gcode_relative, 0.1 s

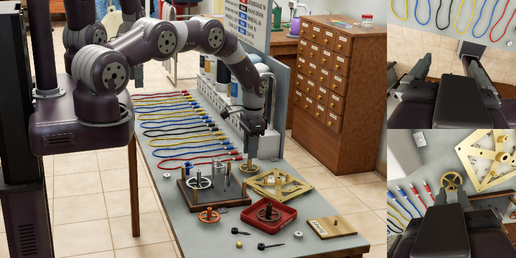R 536 25 67, 0 0 -100, -4 -100 0, 29. L 237 356 235, 0 -1 -100, -1 -100 1, 94. Base. Camera -47 -1241 711, 27 88 -38, 96 -29 1

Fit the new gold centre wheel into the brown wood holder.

T1 G91 G1 X0.2 Y-0.4 Z-8.4
